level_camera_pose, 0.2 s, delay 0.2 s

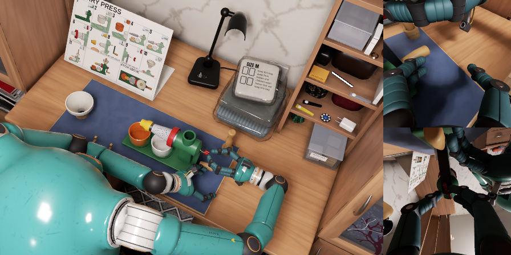R 181 1307 730, -89 0 45, -45 -10 -89, 16, tips 0 -17 145, 12 11 146, -12 20 147. L 170 1396 668, 76 57 30, 37 0 -93, 80, tips 0 49 145, 12 -48 147, -12 -48 147. Base. Camera 1442, 7 84 54, 100 -8 0
R545827432411500545455490411016t500500500i500500500m500500500 L542849417576557530537500407080t500500500i500500500m500500500 B500500500

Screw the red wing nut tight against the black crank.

R547827431411500545463557427024t500497500i500510500 Lt500501500
